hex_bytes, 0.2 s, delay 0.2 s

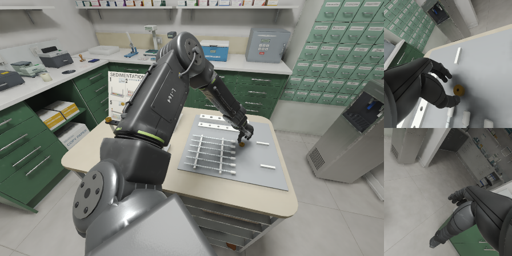R 493 286 -143, 0 100 0, 99 0 13, 81, tips 13 -10 103, 18 89 104, 3 90 105, -11 90 102, -24 88 86. L 250 487 477, 0 100 0, -85 0 -52, 39, tips 13 -14 104, 19 -65 105, 5 -65 105, -8 -33 55, -18 -33 50. Base. Head 54 41. Camera 1402, 0 66 76, 100 0 0

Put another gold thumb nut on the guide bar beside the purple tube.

80080080080080080000080080080080080080080080080080080080080080080080880684880080080084E800800800800800800800800800800800800800800800800800800800800
